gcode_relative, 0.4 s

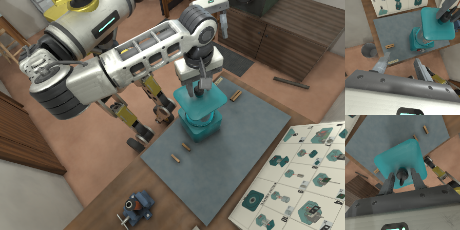R 475 -19 260, 0 0 -100, -57 -82 0, 43. L 413 182 270, 45 -36 -82, -63 -78 0, 65. Base. Camera 648 -292 707, -37 32 -87, 81 57 -14

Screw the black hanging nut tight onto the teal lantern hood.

T1 G91 G1 X0.0 Y-0.3 Z-0.3 A0.1 B0.0 C24.2 S5.4
